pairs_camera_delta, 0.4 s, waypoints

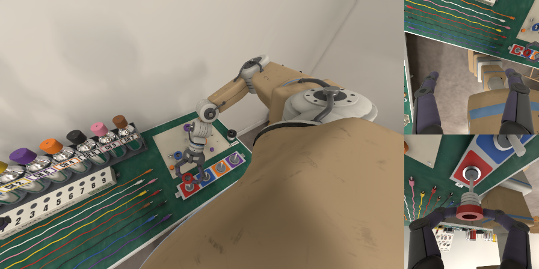R -60 197 568, -24 94 26, 92 31 -25, 39, tips 0 -31 132, 0 24 131. L -330 165 145, 0 63 77, 65 -59 48, 126, tips 0 75 146, 0 -74 147. Base. Head -49 51. Camera 666, 0 -63 -77

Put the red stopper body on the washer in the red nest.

R: position x=+1 y=+10 z=+10 rotation rx=+1.1 ry=+0.5 rz=-0.3 grip=-15 thumb thumb_x=+0 thumb_y=+8 thumb_z=-3 index index_x=+0 index_y=-13 index_z=-6 | L: position x=+0 y=+0 z=+0 rotation rx=+0.1 ry=+0.0 rz=+0.0 | head pan=+0.1 tilt=+0.0
